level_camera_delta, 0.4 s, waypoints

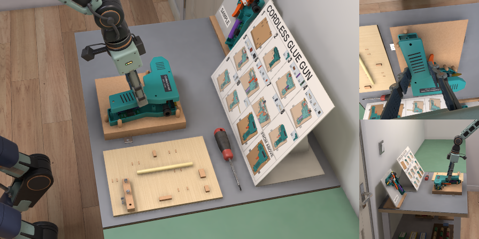R -84 961 983, 20 98 9, -38 0 92, 49. Base. Camera 1880, 2 73 68, 100 -3 0

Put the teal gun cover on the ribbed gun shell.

R495503491499500501490 B500500500
